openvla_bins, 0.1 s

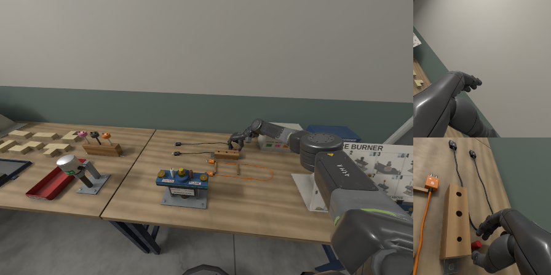R 173 69 843, -1 78 63, -81 -37 45, 28, tips 15 25 124, 24 68 125, 7 68 125, -10 41 66, -21 39 60. L -264 -132 134, 50 -48 73, 84 47 -27, 96, tips 15 12 123, 21 -106 124, 4 -106 125, -13 -107 122, -28 -104 102. Base. Head -15 38. Camera 1430, 0 -78 -63

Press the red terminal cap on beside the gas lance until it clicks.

128 128 129 128 128 128 74 128 128 128 128 128 128 128 128 128 128 128 128 128 128 128 128 128 128 128 128 128 255 128 128 128 128 128 128 128 128 128 128 128 128 128 128 128 128 128 128 128 128
